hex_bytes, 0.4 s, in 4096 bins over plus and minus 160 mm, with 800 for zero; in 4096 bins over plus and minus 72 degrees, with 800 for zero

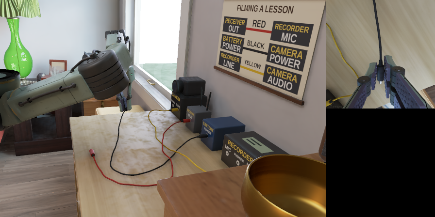R -122 360 983, 16 99 -4, -95 16 26, 12. Base. Camera 1241, 2 35 94, 100 -5 0

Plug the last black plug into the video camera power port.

45B60E8BD9118A5A7EFFF800800800
